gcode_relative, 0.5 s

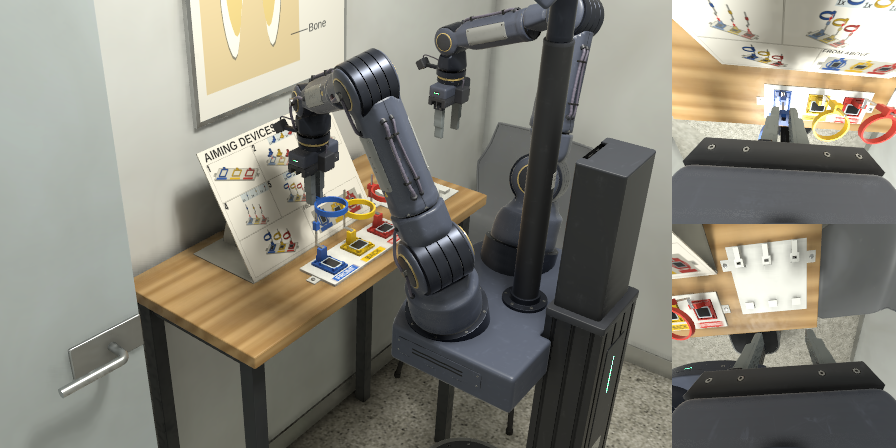R 375 -332 1057, 0 1 -100, -1 -100 -1, 60. L 435 97 1026, 0 -1 -100, -1 -100 1, 13. Base. Camera -602 1306 1868, 55 -68 -50, -78 -63 0

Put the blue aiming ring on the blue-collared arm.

T2 G91 G1 X0.4 Y0.2 Z-11.6 A0.0 B0.0 C0.0 S0.0
